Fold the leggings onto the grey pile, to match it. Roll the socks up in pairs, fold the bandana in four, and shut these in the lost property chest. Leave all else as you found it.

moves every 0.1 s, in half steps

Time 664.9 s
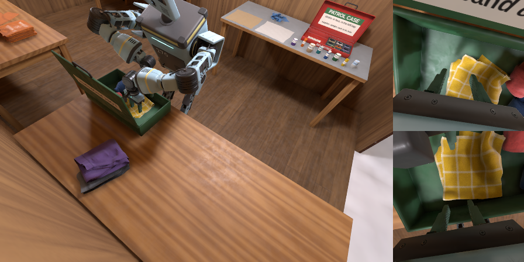C554 R444715470494600492418500558042e385627505 L430719443497600496419500559054e502642424

R525512482 L503516497
R524516484 L504516498
R524518484 L503514500
R522522485501500499500 L501514499501502501500
R518522487 L500512500
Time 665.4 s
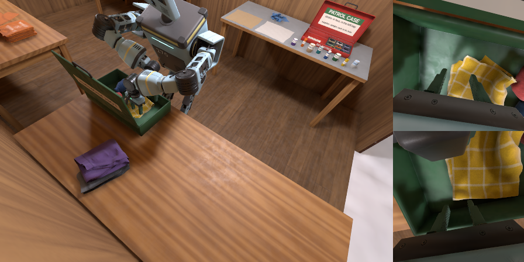C554 R450720466495600493418500558042e391631500 L430723443497600496420500560054e502644424

R511514491 L500508500
L500502500
hold
hold
R490502490e499496501 L499500499
R482504481 L497498497501500499500
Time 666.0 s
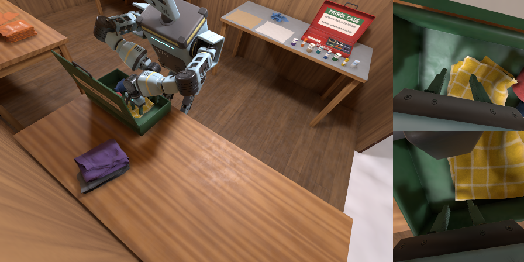C554 R451721465495600493418500557042e392633499 L430724442497600496420500560054e502644424

R481506479 L496498496503500497500
R485512486
R490516490 L499500499501500499500
R494518495 L500500500503500497500
R497520497 L500504500
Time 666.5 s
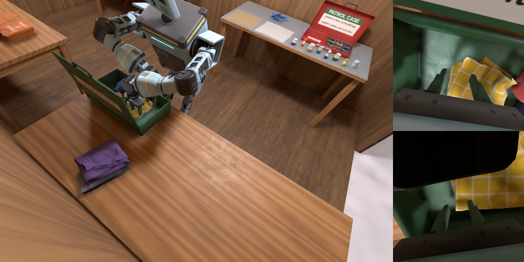C554 R447725461495600493418500558042e391635499 L430723442499600498420501560054e501645424

R499522499 L499508501
R502518504 L500512500
R506514508501500501500 L500514500
R510510512504500501500 L501514501
R510510515504500501500 L501512501
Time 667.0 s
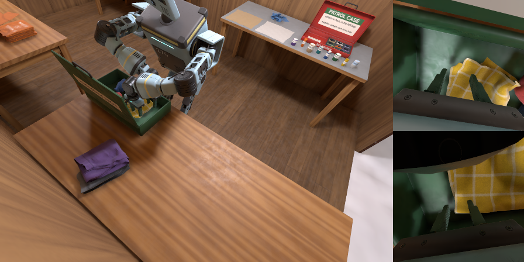C554 R448729463494600495418498558042e392638498 L430727442500600498420501560054e500647424

R509508514 L501512501
R507508510 L501514501
R504506507 L501516501
R503506506 L501514501
L500508500
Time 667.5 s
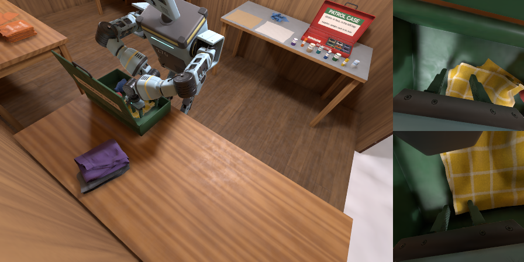C554 R450731465494600495418498558042e393639498 L430730442500600498420501560054e500649424

hold
R500500500
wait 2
R500502500 L500502500
L500504500
hold
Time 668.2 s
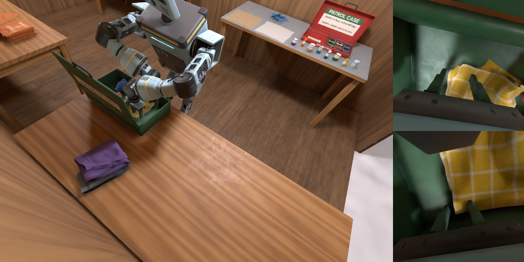C554 R450732465494600495418498558042e393639497 L430731442500600498420501560054e500649424

L500504500
R500502500
L500504500
L500504500
R500502500
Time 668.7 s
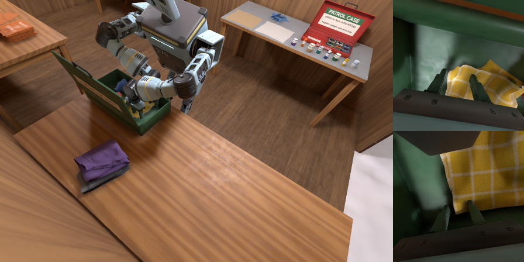C554 R450732465494600495418498558042e393640497 L430732442500600498420501560054e500650424

L500504500
L499504501
L500504500
R500502500 L500504500
hold
